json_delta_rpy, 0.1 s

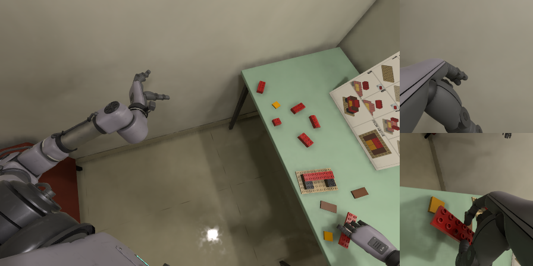R 450 -485 41, 38 4 -92, 6 100 7, 15, tips 15 25 108, 23 66 109, 5 44 68, -12 41 60, -27 39 55. L 462 401 247, 83 -5 -56, -23 -94 -25, 96, tips 15 12 123, 26 -106 124, 5 -106 125, -16 -106 122, -40 -102 103. Base. Camera 206 31 832, 30 20 -93, 56 -83 0

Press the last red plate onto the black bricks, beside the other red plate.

{"right": {"grip": 0.00}}
